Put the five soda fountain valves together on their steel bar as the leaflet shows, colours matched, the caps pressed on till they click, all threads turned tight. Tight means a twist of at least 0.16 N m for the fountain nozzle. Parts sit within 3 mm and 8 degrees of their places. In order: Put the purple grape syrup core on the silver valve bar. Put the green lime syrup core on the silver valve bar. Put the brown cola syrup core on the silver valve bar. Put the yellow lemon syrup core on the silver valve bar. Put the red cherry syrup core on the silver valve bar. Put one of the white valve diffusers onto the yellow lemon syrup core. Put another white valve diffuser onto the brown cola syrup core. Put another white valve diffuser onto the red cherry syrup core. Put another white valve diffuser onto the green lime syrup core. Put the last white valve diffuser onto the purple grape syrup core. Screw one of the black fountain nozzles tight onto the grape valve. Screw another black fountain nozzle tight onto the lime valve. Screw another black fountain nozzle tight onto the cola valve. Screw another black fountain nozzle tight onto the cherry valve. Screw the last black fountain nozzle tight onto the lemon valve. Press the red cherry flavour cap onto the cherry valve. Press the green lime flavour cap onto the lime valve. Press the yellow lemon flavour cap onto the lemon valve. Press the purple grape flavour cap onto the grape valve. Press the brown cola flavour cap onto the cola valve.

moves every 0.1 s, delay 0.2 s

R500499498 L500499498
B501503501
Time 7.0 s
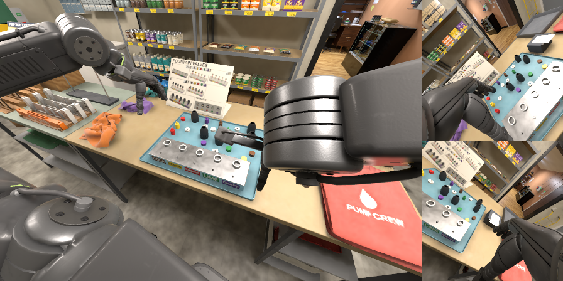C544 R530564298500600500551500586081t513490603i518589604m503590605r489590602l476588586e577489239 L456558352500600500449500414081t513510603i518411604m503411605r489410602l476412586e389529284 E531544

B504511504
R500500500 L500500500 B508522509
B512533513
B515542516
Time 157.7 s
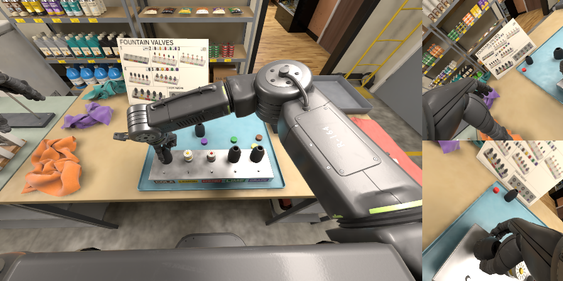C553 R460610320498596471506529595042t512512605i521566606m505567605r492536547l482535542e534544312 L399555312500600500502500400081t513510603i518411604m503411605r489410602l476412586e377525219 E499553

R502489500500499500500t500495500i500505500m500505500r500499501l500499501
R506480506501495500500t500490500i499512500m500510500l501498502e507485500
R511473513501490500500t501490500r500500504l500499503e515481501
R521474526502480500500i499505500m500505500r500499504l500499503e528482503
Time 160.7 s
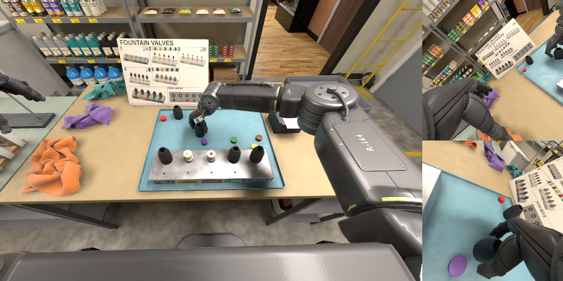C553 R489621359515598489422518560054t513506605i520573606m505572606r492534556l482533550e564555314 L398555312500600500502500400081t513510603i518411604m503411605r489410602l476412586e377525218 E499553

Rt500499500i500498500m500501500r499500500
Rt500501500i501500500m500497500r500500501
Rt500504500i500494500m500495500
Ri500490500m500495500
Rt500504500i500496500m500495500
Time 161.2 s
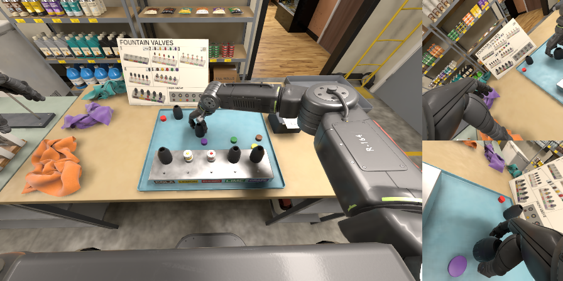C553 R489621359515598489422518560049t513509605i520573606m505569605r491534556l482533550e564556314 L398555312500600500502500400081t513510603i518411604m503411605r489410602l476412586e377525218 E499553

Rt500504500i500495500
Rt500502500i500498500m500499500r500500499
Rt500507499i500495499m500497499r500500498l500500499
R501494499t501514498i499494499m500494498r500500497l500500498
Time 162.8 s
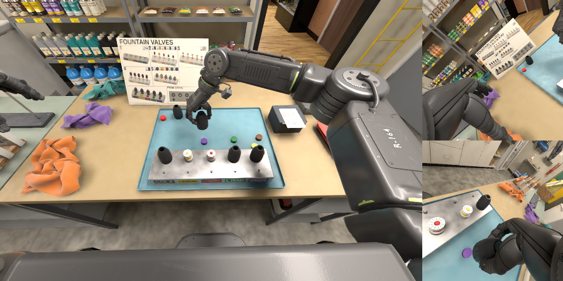C553 R493596345517598508409519462038t513514604i520563605m505564605r492534548l482534543e568545313 L398554312500600500502500400081t513510603i518411604m503411605r489410602l476412586e377525218 E499553

R511499471499438500500t501512498e476465498
R511500472499439500500i500494499m500494498r500501499e472462496
R511500472499439499500r500501500e467456491
R511500472499439499500e463452486
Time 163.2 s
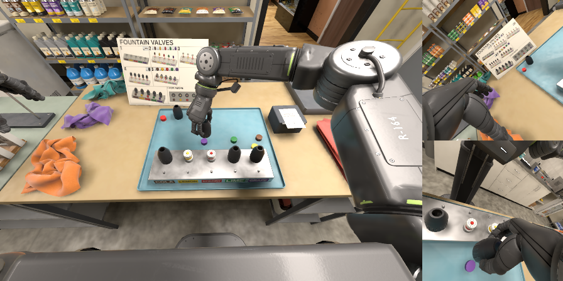C553 R496596335507598517460519410038t513513604i520563605m505564605r491535547l482535543e561533312 L398555312500600500502500400081t513510603i518411604m503411605r489410602l476412586e377526218 E499553

R512500472500439499500t501513498m500493499r500501500e463454483
R512501474499443499500t501514498i499493499e470464484
R511501477499449499500e478474487
R509502482499459499500t501513498e487485492
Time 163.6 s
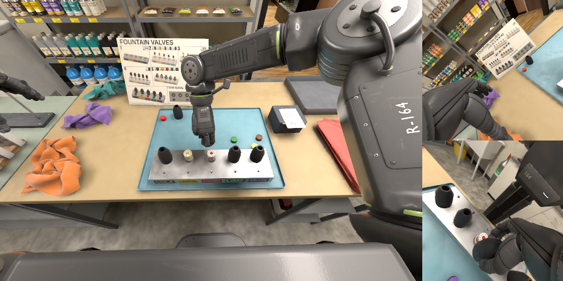C553 R499596326494598518530519407038t513513604i521563605m506564605r492536547l482535543e550517307 L399554312500600500502500400081t513510603i518411604m503411605r489410602l476412586e377526219 E499553

R506503487500469500500t501512498i499494499e492492495
R504503491500481500500m499494498
R503502495500490500500t501511498
R502501497500496499500t501509499i499495500m500495499
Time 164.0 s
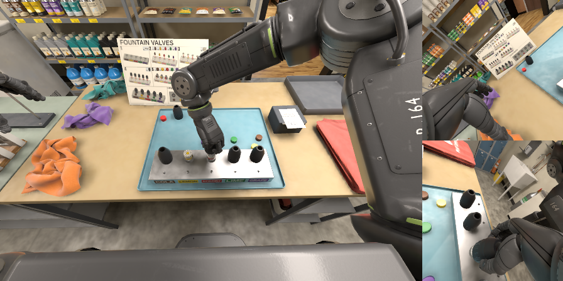C553 R501597321487598513566518427038t513513604i520563605m505564605r492536547l482535543e547513305 L399555313500600500502500400081t513510603i518411604m503411605r489410602l476412586e377526219 E499553

Ri499496499m500496499
Rt500510499i499495499m500495499
hold
Rt500511499
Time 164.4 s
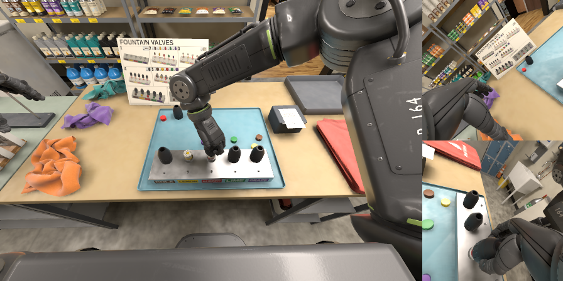C553 R501597320488598513569518430038t513513604i520564605m505564605r492536547l482535543e547513305 L399555313500600500502500400081t513510603i518411604m503411605r489410602l476412586e377526219 E499553

hold
R501502498499500500500
R501507498499500499500t501510499
R501513498
R501517499499500499500t500510499e492509504
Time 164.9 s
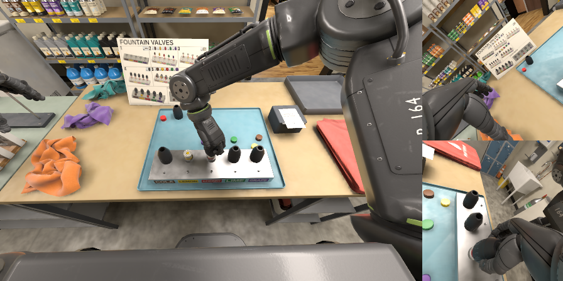C553 R501598320488599512569517429038t513513605i520564605m505564605r492536547l482535543e546514305 L399555313500600500502500400081t513510603i518411604m503411605r489410602l476412586e377526219 E499553

R501520499
R501521500e496516507
R501518500e501518508
R501514499e503516507
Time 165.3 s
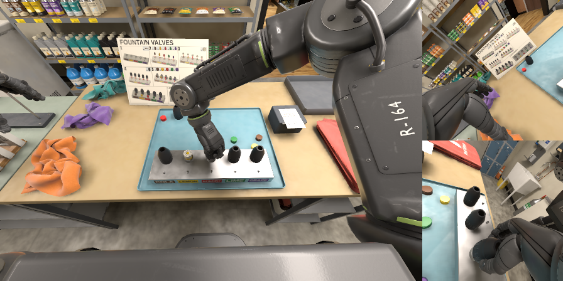C553 R501603320489599511569515429038t513513605i520564605m505564605r492536547l482535543e545516306 L399555312500600500502500400081t513510603i518411604m503411605r489410602l476412586e377526219 E499553

R501509499e502511505
R501505499501503500500
R500502499501522500500
R499501498501543500500e520512506
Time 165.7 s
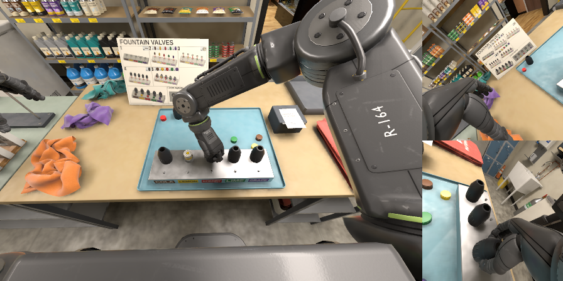C553 R501609320489599511569515429038t513513605i520564605m505564605r492536547l482535543e545522309 L399555312500600500502500400081t513510603i518411604m503411605r489410602l476412586e377525218 E499553

R499501499500559501500t501512498e532519508
R499501499500564501500t501513498i500494499m500494498e543525508
R499501499500566501500e547524505
R499501499500566501500e547519501
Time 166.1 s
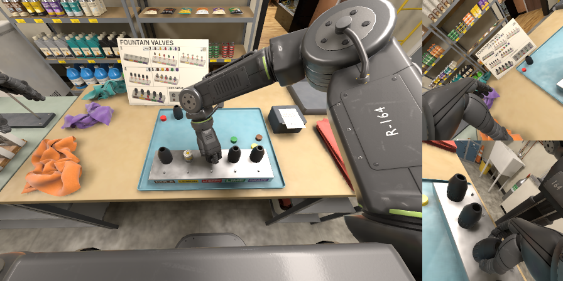C553 R501609320495599516535516408038t513513605i520563605m505564605r492536547l482535543e551525311 L399555313500600500502500400081t513510603i518411604m503411605r489410602l476412586e377526219 E499553

R499501500499566501500
R499501500499562501500
R500500500499544501500e523500495
R500500500
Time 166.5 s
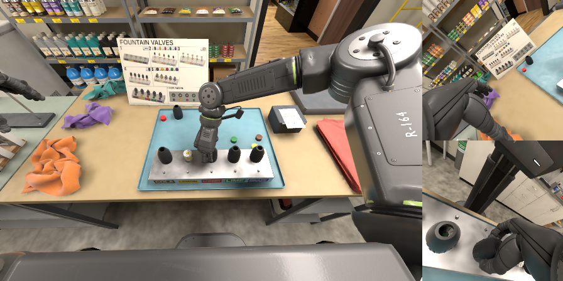C553 R501609320509599514450517415038t512513605i521563605m505564605r492536547l482535543e569530310 L398555313501600500502500400081t513510603i518411604m503411605r489410602l476412586e377526219 E499553

hold
hold
hold
R501501500500523500500t501515497i498493499m500493498
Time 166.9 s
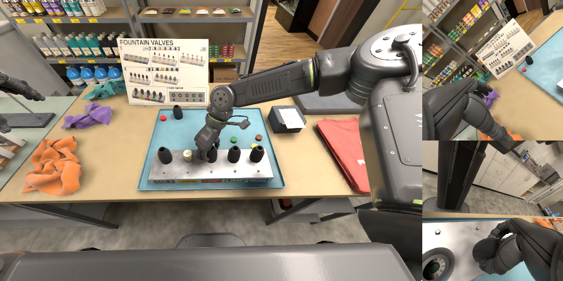C553 R500609320512599511428516433038t513513605i521563605m505564605r492536547l482535543e572531310 L398555313500600500502500400081t513510603i518411604m503411605r489410602l476412586e377526219 E499553

R501501501500545500500t501517497i498492499m500492498e512482491
R501501501500561500500e508471488
R501500501500562500500i499491499e497464487
R501500501500551501500
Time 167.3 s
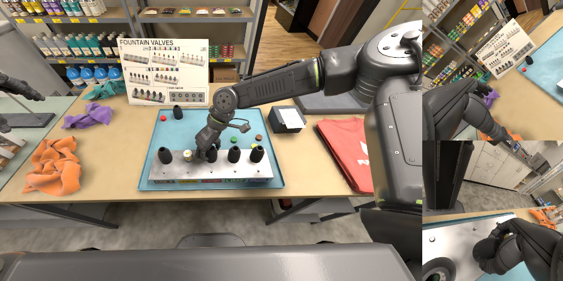C553 R501610320515599508414517451037t513514604i520563605m506564605r492536547l482535543e574528308 L398555313501600500502500400081t513510603i518411604m503411605r489410602l476412586e377526219 E499553

R500500500500536501500
R501500500500526501500
R501500500500523500500t502515498i499493499m499493499e457463485
R502501500500523500500t502514498i499494499e464471486
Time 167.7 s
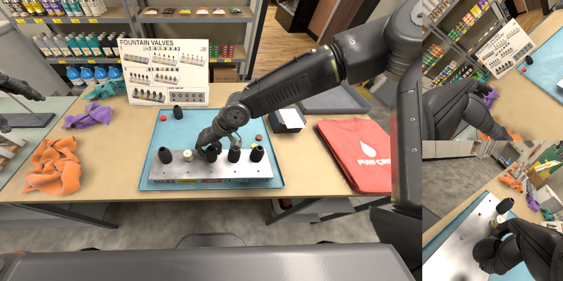C553 R500610321516599498402516512037t513513604i520563605m506563605r492536547l482535543e571515304 L398555313500600500502500400081t513510603i518411604m503411605r489410602l476412586e377526219 E499553

R502501498500525499500t502513498m500494499e487491495
R502502498500537499500t501512498i499495499m500495499e528525511
R502501501501552500500e545549521
R504500503502563501500t505511499m500493499
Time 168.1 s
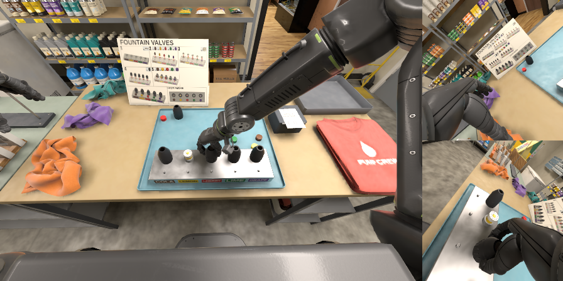C553 R501610320515599492411517543037t511514604i520563605m505564605r492536547l482535543e563507301 L399555313501600500502500400081t513510603i518411604m503411605r489410602l476412586e377526219 E499553

R504499502502566500500t505513498i499494499m500492498
R503500501501566500500t501515497i499492499m500491498
R502500500501566499500t498514497e469508510
R503500500501565499500e462502507
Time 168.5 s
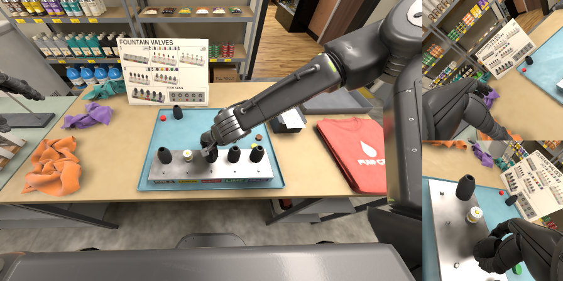C553 R500610320507599485454517587037t515514605i520564605m505564605r492536547l482535543e570518306 L398554312500600500502500400081t513510603i518411604m503411605r489410602l476412586e377526219 E499553

R504500499500565499500m500492499e460499504
R504500498500565499500e456491498
R503500497500565499500t500513498i499495499m500494499e453486493
R503500497501565499500e457488492
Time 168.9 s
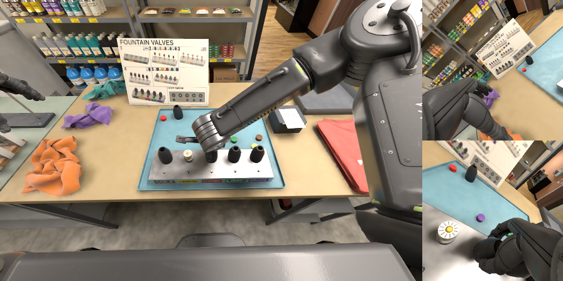C553 R501610321493599485540517590037t514513604i521562605m506564605r492536547l482535543e555519308 L399555313500600500502500400081t513510603i518411604m503411605r489410602l476412586e377526219 E499553

R502500497501560500500t500512498
R502500497500541500500
hold
hold
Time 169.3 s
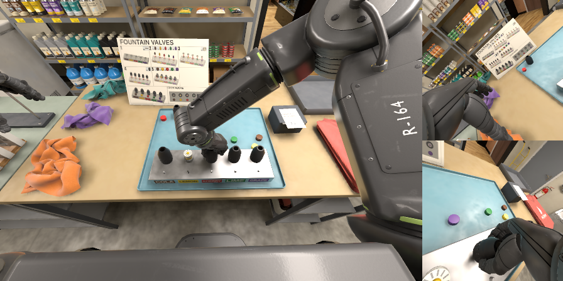C553 R502610321485599495592516537037t514513604i521563605m506564605r492536547l482535543e545517307 L399555312500600500502500400081t513510603i518411604m503411605r489410602l476412586e377526219 E499553

Rt499511499i499496500m499495499
Rt500513498i499495499m499494498
Rt500509499i499496500m500496499
Rt500503500i500499500m500499500
